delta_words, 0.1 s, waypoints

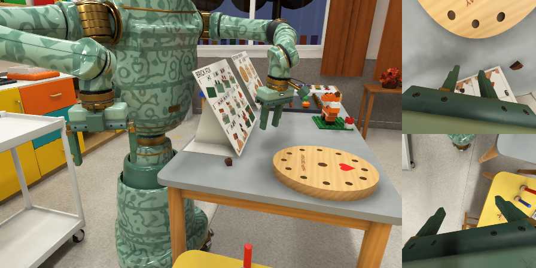R -216 258 545, 0 100 1, 99 0 12, 110. L 212 271 805, -7 99 13, -86 0 -51, 41. Base. Camera 1110, -1 35 94, 100 1 0

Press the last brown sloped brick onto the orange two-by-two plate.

R right 0 L left 7 down 1 near 5 ccw 1 B500500500
